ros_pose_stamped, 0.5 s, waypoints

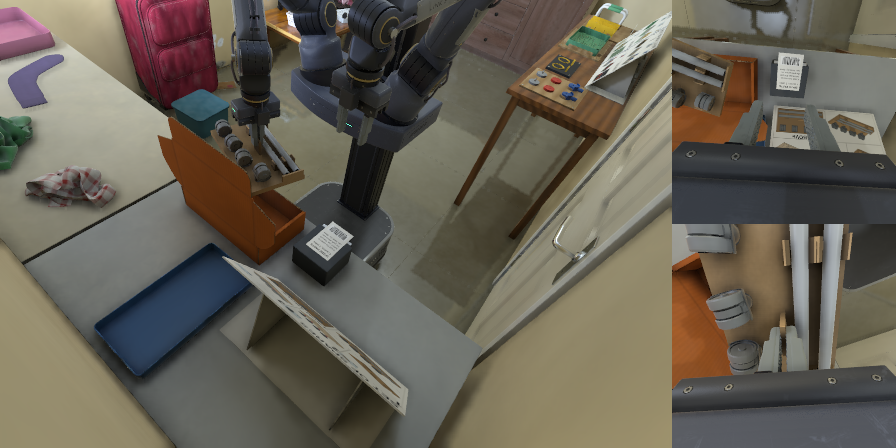R 483 -19 236, -1 0 -100, -95 31 1, 5. L 462 250 403, 0 0 -100, 0 100 0, 46. Base. Camera 1028 587 868, -56 -33 -76, -63 77 13
right_pose: {position: {x: 0.4831, y: -0.0190, z: 0.2363}, orientation: {x: 0.588, y: -0.809, z: -0.001, w: 0.004}}
right_gripper: {position: 0.0051}
left_pose: {position: {x: 0.4616, y: 0.2503, z: 0.4029}, orientation: {x: 0.000, y: 1.000, z: -0.001, w: 0.000}}
left_gripper: {position: 0.0464}
base: {forward: 0.0000, left: 0.0000, turn_left: 0.000}

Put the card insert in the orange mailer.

right_pose: {position: {x: 0.5546, y: 0.0005, z: 0.1296}, orientation: {x: 0.706, y: -0.708, z: 0.001, w: 0.000}}
right_gripper: {position: 0.0000}
left_pose: {position: {x: 0.4613, y: 0.2506, z: 0.4029}, orientation: {x: 0.000, y: 1.000, z: -0.001, w: 0.000}}
base: {forward: -0.0001, left: 0.0000, turn_left: 0.000}
